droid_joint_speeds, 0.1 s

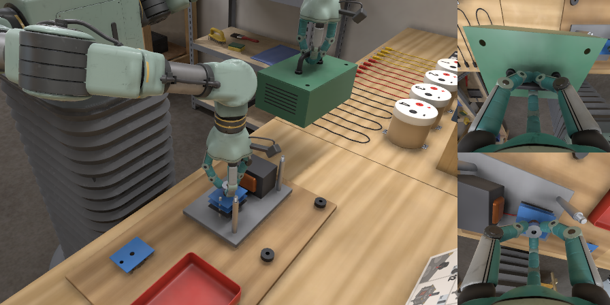R joints 103 8 -113 88 -99 83 -28, 502 7 104, 0 -1 -100, -19 -98 1, 21, tips 0 -18 146, 15 11 146, -16 9 146. L joints 121 49 -106 91 -111 121 -60, 501 316 295, 0 0 -100, 50 -86 0, 0, tips 0 4 146, 5 -5 146, -5 -4 147. Torso joints 332. Base. Camera 869 -458 632, -50 63 -60, 77 63 2

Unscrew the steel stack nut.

[0.05, -0.02, -0.08, 0.00, 0.09, -0.08, -2.07, 0.96, 0.000, 0.000, 0.000, 0.000, 0.000, 0.000, 0.000, 0.000, 0.000, 0.00, 0.00, 0.00, 0.00, 0.00, 0.00, 0.00, 0.66, 0.000, 0.000, 0.000, 0.000, 0.000, 0.000, 0.000, 0.000, 0.000, 0.000, 0.000, 0.000, 0.00]
